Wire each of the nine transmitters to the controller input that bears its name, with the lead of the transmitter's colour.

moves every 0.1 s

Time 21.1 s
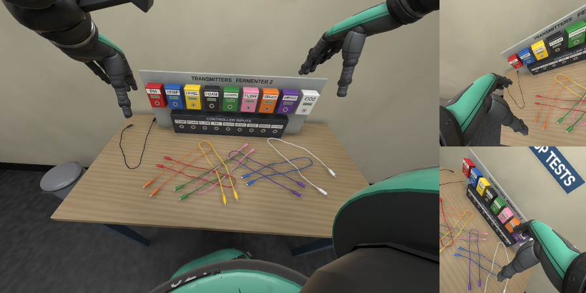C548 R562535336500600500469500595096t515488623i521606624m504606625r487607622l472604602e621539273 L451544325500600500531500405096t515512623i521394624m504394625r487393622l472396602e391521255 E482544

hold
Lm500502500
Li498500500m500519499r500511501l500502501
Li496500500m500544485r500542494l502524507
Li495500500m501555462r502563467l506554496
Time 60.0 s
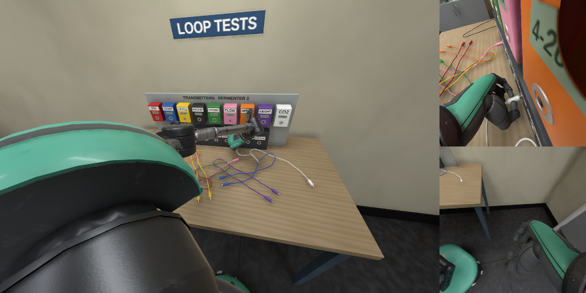C540 R630596190458589516565517574012t517528606i518566608m506543574r490540566l479539560e565580134 L517630408518590540598486487001t519465606i519444608m507455563r490457556l478458551e466565338 E552537

Lt501490495i501510494
Lt501488494i501511493
Lt502486493i503513492
Lt502484491i503515490
L499500502503500500500t502483491
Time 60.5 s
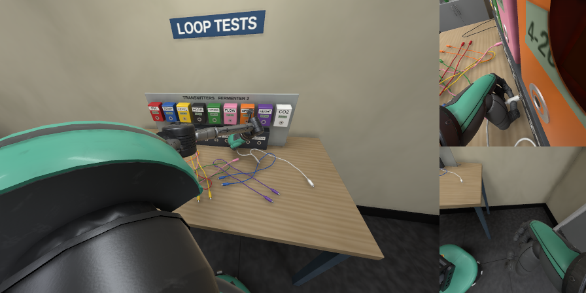C540 R630596190458589516565517574012t517528606i518566608m506543574r490540566l479539560e565580134 L517630408518590541598486487001t519465606i519444608m507455563r490457556l478458551e467565338 E552537

L500500503506499499500
L501500504507499499500i503516489
L501499506505499499500
L501499506
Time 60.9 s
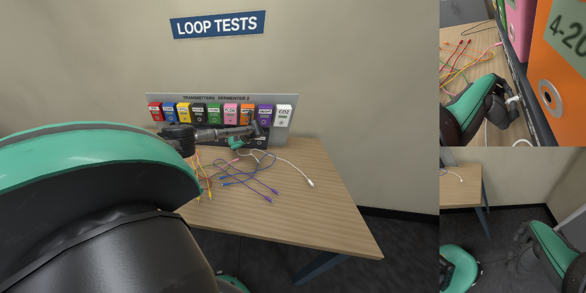C540 R630596190458589516565517574012t517528606i518566608m506543574r490540566l479539560e565580134 L517630409518586547598487487000t518465606i519443608m507455563r490457556l478458551e466565338 E552537

L502499507
L503499506501500500500
L503499507
L503499506e505496502
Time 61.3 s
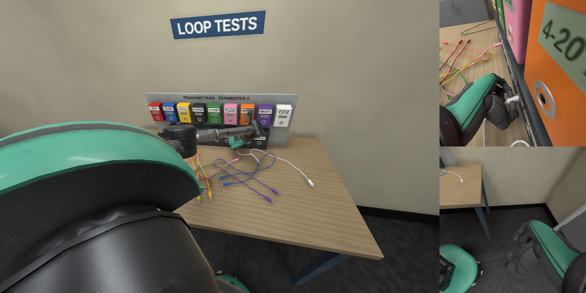C540 R630596190458589516565517574012t517528606i518566608m506543574r490540566l479539560e565580134 L517630410518586548598487487000t517464606i519443608m507455563r490457556l478458551e467566338 E552537

hold
hold
hold
L501500502t504488494i502513491
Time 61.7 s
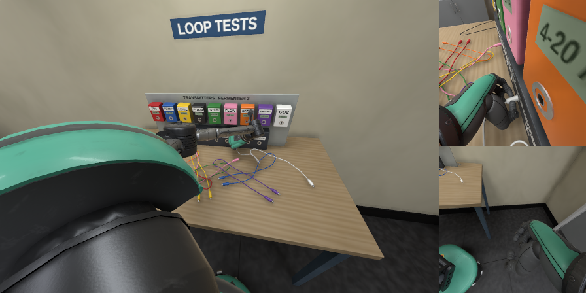C540 R630596191458589516565517574012t517528606i518566608m506543574r490540566l479539560e565581134 L518630410518586548598487487000t516464605i519443608m507455563r490457556l478458551e468565338 E552537

L500500499t504491496i502511493
L500500498t503494497i500509494
L500499497t502495498i499508495
L499500495t502496499i501506497
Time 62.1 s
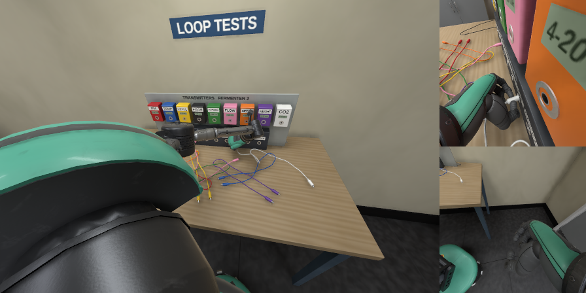C540 R630596190458589516565517574012t517528606i518566608m506543574r490540566l479539560e565580133 L517630409518585549598486487001t519465606i518443608m507455563r490457556l478458551e466564338 E552537

L499500494t501497499
Li501505498
Li501504498
Lt499497498m500500501r500500501l500500501
hold
Lt499498499i500503498
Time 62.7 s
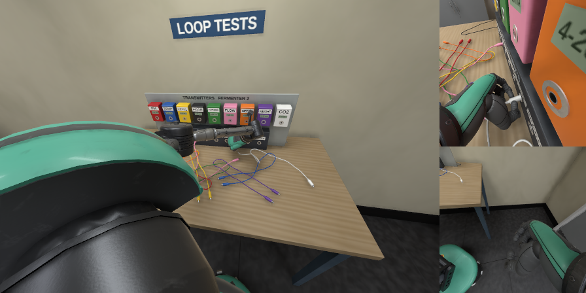C540 R630596190458589516565517574012t517528606i518566608m506543574r490540566l479539560e565580134 L517630408518585549598486487001t520466606i519444608m507455563r490457557l478458552e465564338 E552537

Lt500499500i500501500
Lt500501500i500499500m500500499r500500499l500500499
Li500498500
Lt500502500i500498500
Lt500503500i500498500
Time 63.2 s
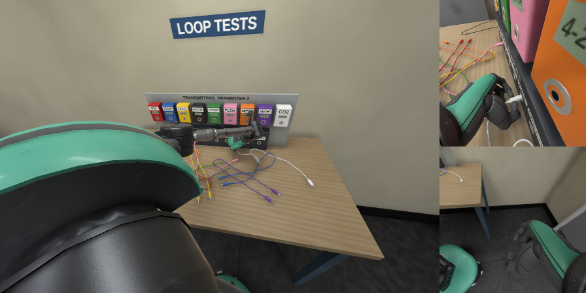C540 R630596190458589516565517574012t517528606i518566608m506543574r490540566l479539560e565580134 L517630408518586548598486487004t520468606i519441608m507455563r490457556l478458551e465565338 E552537

Lt499505500i499494500m500500502r500500501l501500501
Lt499503500m500501506r500503503l501502503
L500499500t498501500m500502507r500502506l501502506
Lm500501507r500501504l500501504
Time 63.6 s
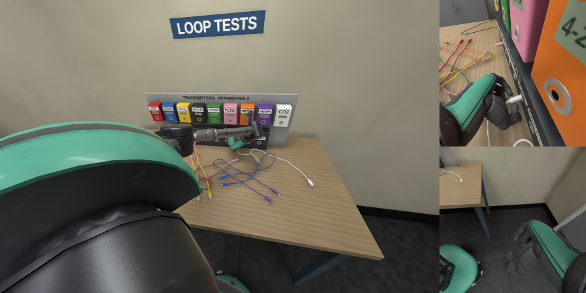C540 R630596190458589516565517574012t517528606i518566608m506543574r490540566l479539560e565580134 L517630408518585549598486487010t518471606i518436608m507457569r490460560l479460555e465565338 E552537

L500498499m500500505r500500502l500500502
L497491493m500499504r500500502l500500502
L494484486500501500500
L491481481500507500500r500500502
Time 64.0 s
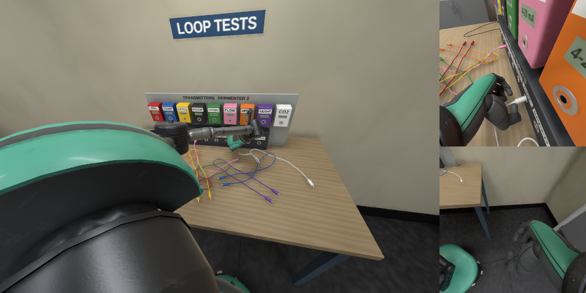C540 R630596190458589516565517574012t517528606i518566608m506543574r490540566l479539560e565580134 L515626404519585548598486485010t518471606i518435608m507456574r490459563l478460557e461563338 E552537

L489482478500513501500t500501500i500499500r500500502l500500502
L488486479500517501500r500500502
L490490481500519501500r500500502
L490493483500520501500
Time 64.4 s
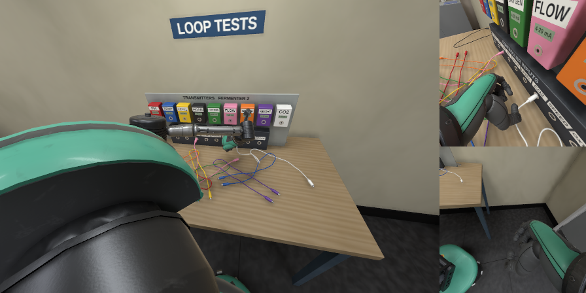C540 R630596190458589516565517574012t517528606i518566608m506543574r490540566l479539560e565580134 L511621395529586542591488461011t518472606i518434608m507456574r490459565l478460559e446557338 E552537

L491494484500520501500l501501501
L491494485501519501500
L491495486501519501500
L491496486500519501500
